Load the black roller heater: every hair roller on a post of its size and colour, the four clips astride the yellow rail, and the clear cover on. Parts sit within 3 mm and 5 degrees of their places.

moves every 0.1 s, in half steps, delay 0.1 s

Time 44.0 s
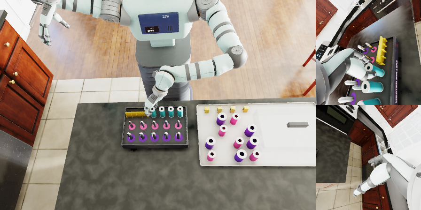C561 R392647407500600500442500419081t513490603i518589604m503590605e360643469 L470737371500600500573500569020t513477605i517444605m504444605e560686400

Lt500502500i500498500m500498500
Lt500502500i500497500m500497500
Lt500503500i500497500m500497500
Lt500504500i500496500m500496500
Lm500498500
hold
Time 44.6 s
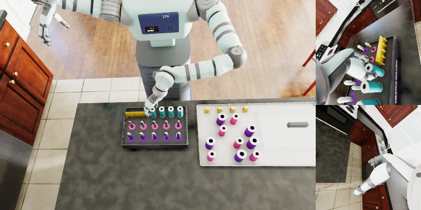C561 R392647407500600500442500419081t513490603i518589604m503590605e360643469 L470738371500600500573500569030t512481605i517439606m504439605e560686400

hold
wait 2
L504472503
L508450501t500502500i500499500m500498500
L525452496t500505500i500496500m500495500
L548464490500498500500
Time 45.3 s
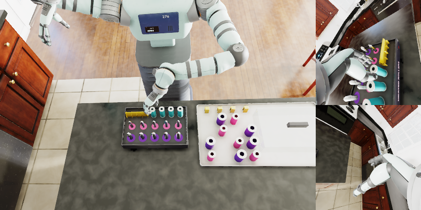C561 R392647407500600500442500419081t513490603i518589604m503590605e360643469 L471731371500600500573500569033t512483605i518437606m504438605e561683400

L574478482500496502500
L591490477500496502500
L600496474500496500500
L598498474500494498500
L595498475500494498500
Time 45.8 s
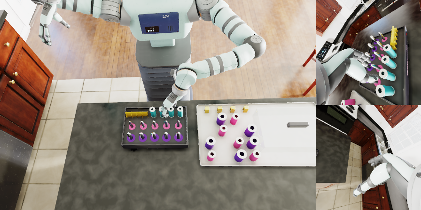C561 R393646407500600500442500419081t513490603i518589604m503590605e360643469 L494728364499600500570501571041t512487605i518434606m504434605e578680406

L595498475500494500500
L598498474500494500500
L598498474500494500500
L598498474500494500500e539492537
L598498474500494498500
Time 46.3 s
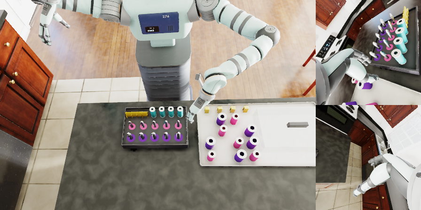C561 R392646408500600500442500419081t513490603i518589604m503590605e360643469 L520728356499600500566501575041t512487605i518434606m504434605e593680417

L595502475
L593508475500496500500
L585520478500494500500
L570530481498494500500
L547536487
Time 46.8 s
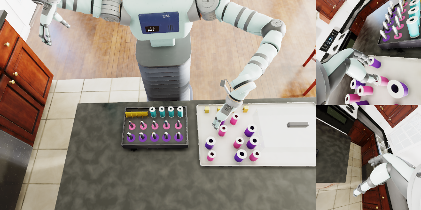C561 R393646408500600500442500419081t513490603i518589604m503590605e359643469 L546732348499600500562500578041t512487605i518434606m504434605e601680426

L523536496500498498500
L508522499
hold
hold
hold
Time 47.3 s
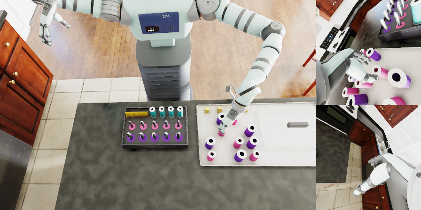C561 R393646407500600500442500419081t513490603i518589604m503590605e360643469 L550738347500600500561500579041t512487605i518434606m504434605e602684427

hold
hold
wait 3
L497510504
L497526504
L500532502
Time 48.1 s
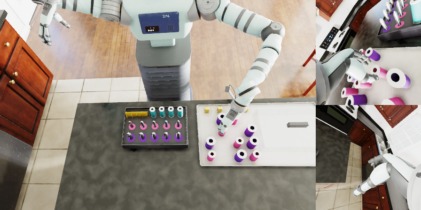C561 R393646408500600500442500419081t513490603i518589604m503590605e360643469 L550740347500600500561500579041t512487605i518434606m504434605e602684427

L500530502t501495500i500503500m500503500
L500520502t501493500i500509500m500508500
L502510502i500506500m500510500
L500502502t500495500i500506500m500505500
Lt500499500i500502500m499500500
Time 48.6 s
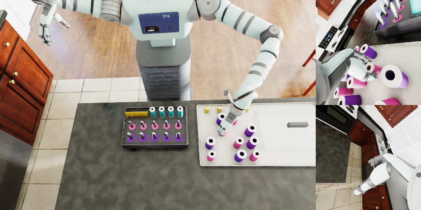C561 R393646407500600500442500419081t513490603i518589604m503590605e360643469 L550747347500600500561500579029t513482605i518440606m504441605e602688426

Lt500494499i500505499m500500499
Lt501489497i500507498m500503499
L500492502t501487497i500508498
L500466502t501491498i500507498
L502436502
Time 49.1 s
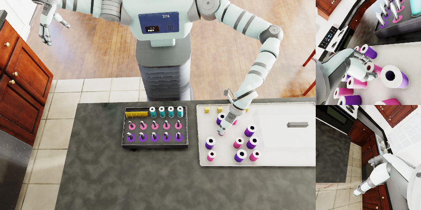C561 R393646407500600500442500419081t513490603i518589604m503590605e360643469 L550745347500600500561500579027t513481604i518441606m503441605e601688426

L501414504
L495404503t501491498
L483412503e495460495
L468428507t501489497e491462492
L448448510t501488497i499508498m500503499
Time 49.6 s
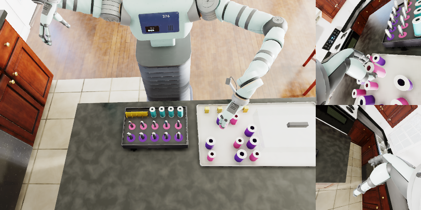C561 R393646408500600500442500419081t513490603i518589604m503590605e360643469 L548723347500600500561500579027t513481604i518442605m503442605e602678427

L427464512t501487497i499509498
L412480516
L404492519
L399496520
L399498520
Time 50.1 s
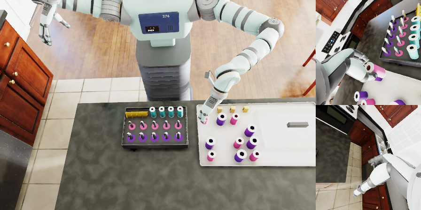C561 R393646407500600500442500419081t513490603i518589604m503590605e360643469 L525717351500600500561500579027t513481604i517441605m503442605e595673420

L400498518
L406500517
L427508514
L452516510
L479510507
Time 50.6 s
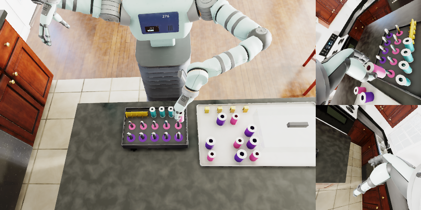C561 R392647407500600500442500419081t513490603i518589604m503590605e360643469 L501719355500600500561500579027t513481604i517441605m503442605e581673409

hold
hold
hold
hold
hold
L502508500
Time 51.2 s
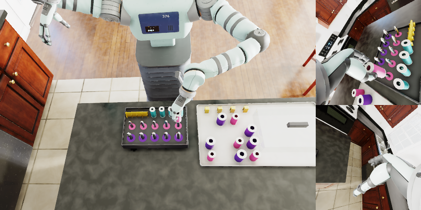C561 R392646408500600500442500419081t513490603i518589604m503590605e359643469 L499720356500600500561500579027t513481604i517441605m503442605e580674408

L502520498
L502532498
L504544503
L501548504
L501548504
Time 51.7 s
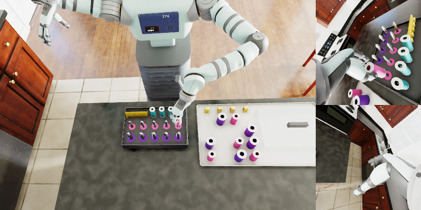C561 R392646407500600500442500419081t513490603i518589604m503590605e359643469 L499727355500600500561500579027t513481604i517441605m503442605e580679407

L502540502
L502528502t501490498i500507498
L501514504t500497500i500502500m500501500
Lt500501500i500499500m500499500
L500498502t500501500i500499500m500498500
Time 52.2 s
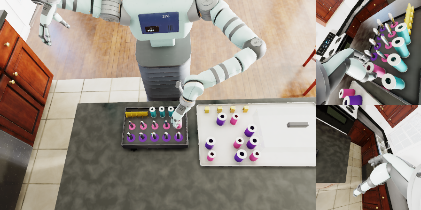C561 R392646407500600500442500419081t513490603i518589604m503590605e359643469 L499738355500600500561500579027t513481604i518441605m503442605e579685407

Lt500501500i500498500m500498500
Lt500502500i500497500m500497500
Lt500504500i500496500m500496500
Lt500503500i500496500m500496500
hold
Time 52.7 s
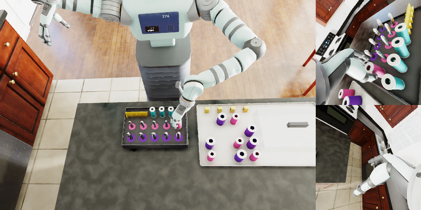C561 R392647407500600500442500419081t513490603i518589604m503590605e359643469 L499738355500600500561500579034t513484604i518437605m503438605e579685407

Li500499500
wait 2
L504470503
L508446503t500502500i500499500m500499500
L532450505
L561466508t500501500m500499500
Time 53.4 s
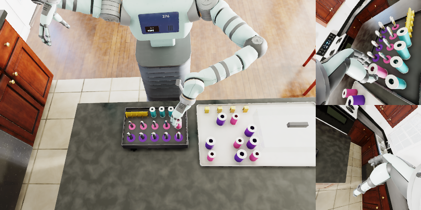C561 R392647407500600500442500419081t513490603i518589604m503590605e359643469 L500732355500600500561500579039t513486604i518435605m503435605e580681408

L585480512
L601492513e564486553
L609498512e563488559
L608498512e559490562
L606498511
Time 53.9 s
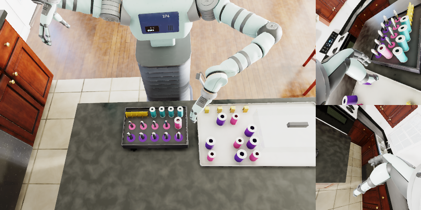C561 R393646408500600500442500419081t513490603i518589604m503590605e359643469 L523728357500600500561501579041t512487604i518434605m503434605e596677421

L606498511
L605502513
L603508513
L596518510
L582530509
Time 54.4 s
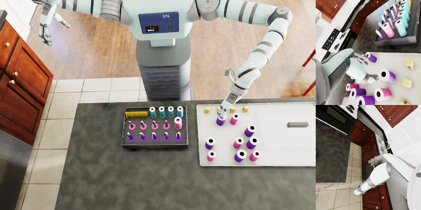C561 R393646408500600500442500419081t513490603i518589604m503590605e359643469 L553729360500600500561500579041t512487604i518434605m503434605e609675438

L556538507
L530538505
L510524504
hold
hold
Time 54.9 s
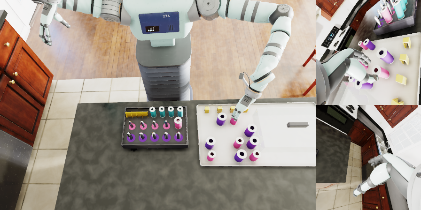C561 R393646407500600500442500419081t513490603i518589604m503590605e360643469 L566738361500600500561500579041t512487604i518434605m503434605e612677443

hold
L498510502
L498526500
L498532500
L498530502t500497500i500503500m500503500
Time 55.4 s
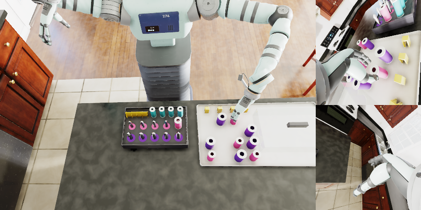C561 R393646408500600500442500419081t513490603i518589604m503590605e360643469 L566741361500600500561500579041t512487604i518434605m503434605e611679442

L500520502t500491500i500509500m500508500
L500508502t500498500i500502500m500501500
Lt501493499i500504499m500502499
Lt500501500i500501500m500504500
Li500501500
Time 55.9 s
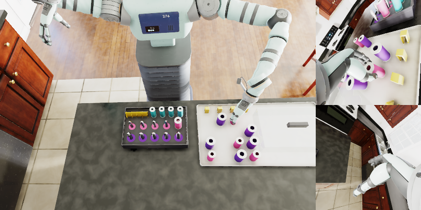C561 R393646408500600500442500419081t513490603i518589604m503590605e360643469 L566747361500600500561500579031t513482604i518439605m503438605e611681441

Li500499500m500504500
Lt500497500i500502500m500499500
Lt501492499i500504500m500500499
L500492502
L500464502i500504499m500502500
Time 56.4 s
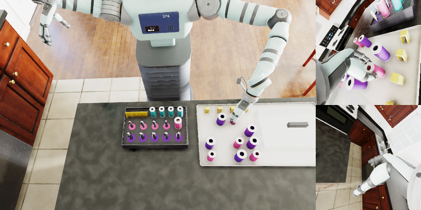C561 R393646407500600500442500419081t513490603i518589604m503590605e360643469 L566746361500600500561500579028t513481604i518440606m503441605e611681441

L500432502t500493499i500505499m500503500
L498410502t500492498i500506498
L493402503e498456510
L479412503t501490498i499507498m501503499
L462428500t501489498
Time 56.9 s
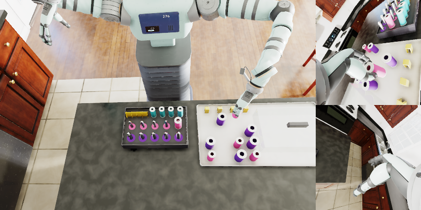C561 R393646408500600500442500419081t513490603i518589604m503590605e360643469 L565726361500600500561500579027t512481604i518441605m503442605e611673444

L436450495t501488497i499508498m500504498
L414472494t501487497i500509498m500505498
L402486494
L393492495
L391496494
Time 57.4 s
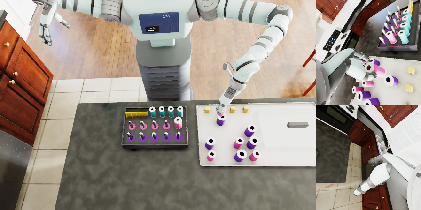C561 R393646407500600500442500419081t513490603i518589604m503590605e360643469 L543717359500600500561500579026t513480604i518441605m503442605e606671435

L393498495
L393496496
L393496496
L393498494
L393498495
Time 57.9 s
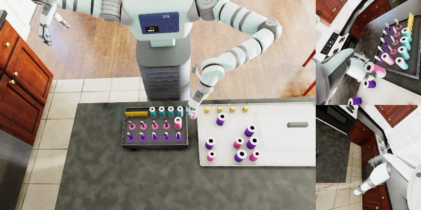C561 R393646407500600500442500419081t513490603i518589604m503590605e360643469 L513717358500600500561499579026t513480604i518441605m503442605e592672417

L393498495
L399500495
L421508497
L449516500
L478510500
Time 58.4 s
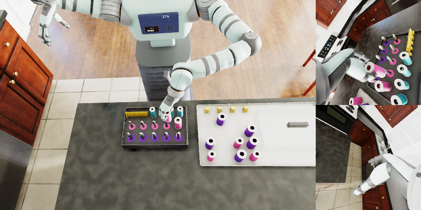C561 R392647407500600500442500419081t513490603i518589604m503590605e360643469 L487719356501600500561499579026t513480604i518441605m503442605e571673404

Le490498496
L504496503
hold
hold
hold
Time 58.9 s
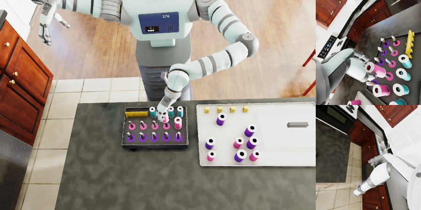C561 R392646408500600500442500419081t513490603i518589604m503590605e360643469 L485720356500600500561500579026t513480604i518441605m503442605e568673402

L504498501
hold
hold
hold
L504508501
L506520501
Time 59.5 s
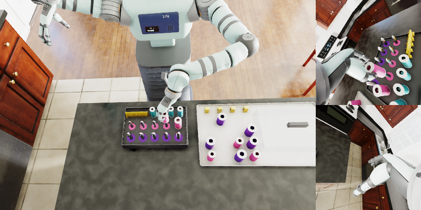C561 R392647407500600500442500419081t513490603i518589604m503590605e360643469 L485720356500600500561500579026t513480604i518441605m503442605e568673403

L506532503
L504544503t502487497i499509498
L502548502
L502548502
L502538502
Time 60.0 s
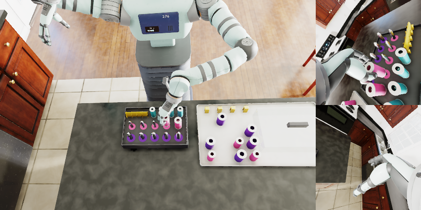C561 R392647407500600500442500419081t513490603i518589604m503590605e360643469 L486731355500600500561500579026t513480604i518441605m503442605e569680402

L501528504t501490498i500507499m500503500
L501514504t500497500i500502500m500501500
L502502502t500501500i500499500m500499500
Lt500501500i500499500
Lt500502500i500498500m500498500
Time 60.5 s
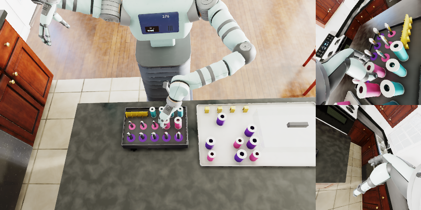C561 R392646408500600500442500419081t513490603i518589604m503590605e360643469 L486738356500600500561500579029t513482605i518440605m503441605e568684402

Lt500502500i500498500m500497500
Lt500504500i500496500m500496500
Lt500503500m500496500
Lm500497500
Lm500498500
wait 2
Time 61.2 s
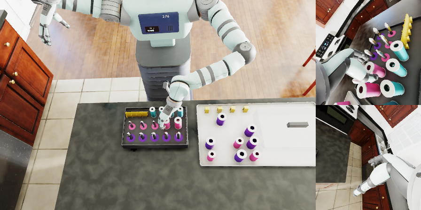C561 R392646408500600500442500419081t513490603i518589604m503590605e360643469 L486738356500600500561500579038t513486604i518435605m503435605e568684402

L502472502
L506450499t500501500i500499500m500499500
L520452489500494500500
L534464477500486500500i500499500m500499500
L546478467500476500500
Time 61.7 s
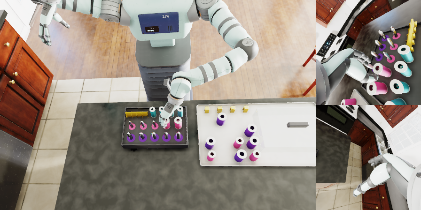C561 R392647408500600500442500419081t513490603i518589604m503590605e360643469 L488729353500600500558500581039t513487604i518435605m503434605e570680403

L555490462500470500500
L557494461500466500500
L558496459498464500500
L558498459498466500500
L557498461500466500500
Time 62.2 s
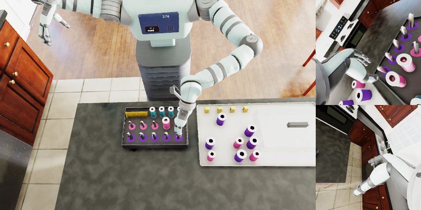C561 R392646407500600500442500419081t513490603i518589604m503590605e360643469 L503728342500600500531500595040t513487604i518434605m503434605e573677404

L555496460500466500500
L555496460498466500500
L557498461498466500500
L557500461500466498500
L555504460500464498500
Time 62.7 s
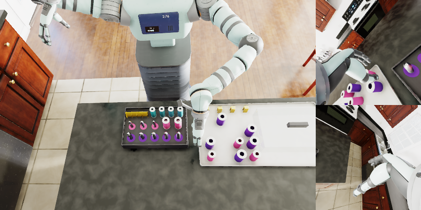C561 R392646407500600500442500419081t513490603i518589604m503590605e360643469 L519728330500600500499500600040t513487604i518434605m503434605e574677404

L555510460498464500500e483502493
L553518462498466500500
L548524467498468500500
L532534477500476500500
L520536487500484500500
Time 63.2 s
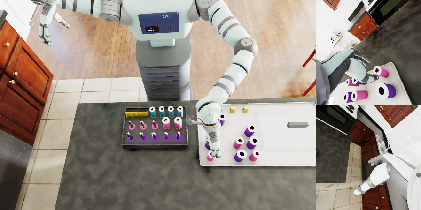C561 R392647407500600500442500419081t513490603i518589604m503590605e359643469 L532733319500600500467500594040t513487604i518434605m503434605e569678402

L509522497498492498500
L502506502
hold
hold
hold
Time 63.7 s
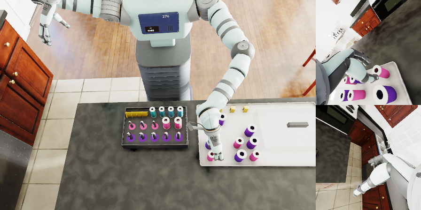C561 R392646408500600500442500419081t513490603i518589604m503590605e359643469 L534738318500600500462500593040t513487604i518434605m503434605e566682401

hold
L502512502500500502500
L501526504
L501532504
L502530502t500497500i500503500m500503500
L502520502t500491500i500509500m500508500
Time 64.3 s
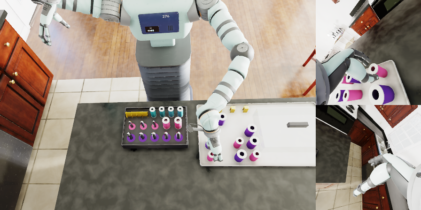C561 R392647407500600500442500419081t513490603i518589604m503590605e359643469 L534743318500600500462500593040t513487604i518434605m503434605e566685401

L500510502t500498500i500501500m500501500
Lt500494499i500504499m500502499
Lt500489498i499506499m500503499
Lt501486497i499509498m500505499
hold
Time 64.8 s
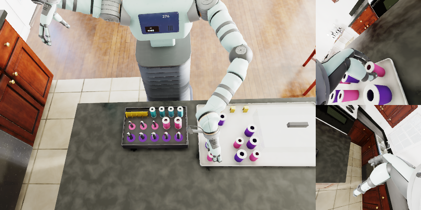C561 R392646407500600500442500419081t513490603i518589604m503590605e359643469 L534747318500600500462500593028t513480604i518439605m503439604e566687401

L502492502t501488497i500510498m500504499
L502466502
L501434504
L499412504500504500500
L499404506500510500500e508448503
